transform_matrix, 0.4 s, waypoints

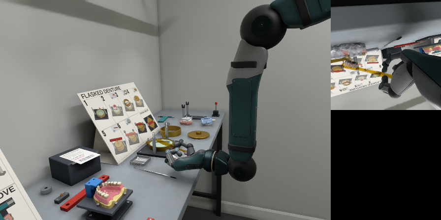R 429 466 91, 85 37 38, -18 88 -45, 0, tips 16 34 106, 26 54 108, 7 45 62. Base. Camera -243 558 364, 97 -11 -22, -13 -99 -4
matrix: 0.500 -0.175 0.848 0.429 -0.315 0.875 0.367 0.466 -0.806 -0.451 0.383 0.091; gripper: 0.000; thumb: 0.016 0.034 0.106; index: 0.026 0.054 0.108; middle: 0.007 0.045 0.062
base: 0.000 0.000 0.000

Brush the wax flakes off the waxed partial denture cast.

matrix: 0.500 -0.174 0.848 0.433 -0.315 0.876 0.366 0.467 -0.807 -0.450 0.383 0.090; thumb: 0.017 0.038 0.104; index: 0.020 0.047 0.102; middle: 0.007 0.045 0.063
base: 0.000 0.000 0.001
